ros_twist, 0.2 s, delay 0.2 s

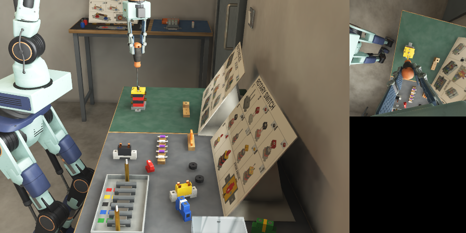R 397 203 272, 1 -4 -100, 70 71 -2, 31. Base. Camera 956 -1118 681, -25 86 -45, 96 30 2

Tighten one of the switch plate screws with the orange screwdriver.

twist: {linear: {x: 0.000, y: 0.000, z: -0.032}, angular: {x: -0.01, y: 0.00, z: -0.48}}
gripper: {position: 0.022}
cmd_vel: {linear: {x: 0.000, y: 0.000}, angular: {z: 0.00}}
